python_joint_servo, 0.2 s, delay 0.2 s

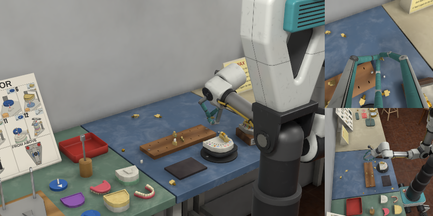R joints -4 -8 -7 105 -27 -65 151, 557 -249 45, 61 -24 -76, -69 -62 -36, 2, tips 0 -1 198, 9 2 200, -12 3 199. Torso joints 515. Base. Camera -753 878 869, 74 -52 -42, -58 -82 -1
arm.servo_j([-0.067, -0.134, -0.116, 1.837, -0.465, -1.142, 2.641])
arm.gripper.move(0.002)
arm.move_thumb(0.000, -0.001, 0.198)
arm.move_index(0.009, 0.002, 0.200)
arm.move_middle(-0.012, 0.003, 0.199)
torso.move(0.515)
base.move(0.000, 0.000, 0.000)

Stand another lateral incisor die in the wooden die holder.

arm.servo_j([0.064, -0.067, -0.386, 1.668, -0.671, -1.448, 2.268])
arm.gripper.move(0.000)
arm.move_thumb(0.000, 0.004, 0.196)
arm.move_index(-0.005, -0.004, 0.195)
arm.move_middle(-0.001, 0.001, 0.195)
